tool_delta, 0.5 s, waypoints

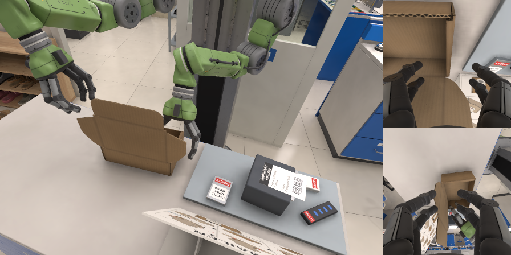R -280 376 484, 38 91 -13, 34 0 94, 40, tips 18 -28 146, 18 28 146, -18 28 147, -18 -28 147. L -24 491 433, -13 85 -51, 97 0 -25, 97, tips 18 56 146, 18 -57 147, -18 -56 147, -18 56 147. Base. Camera 573, 4 68 73, 100 -6 0

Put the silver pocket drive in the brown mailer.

R500500500t500500500i500500500m500500500r500500500 L508539460495541484501t500500500i500500500m500500500r500500500 B500500500
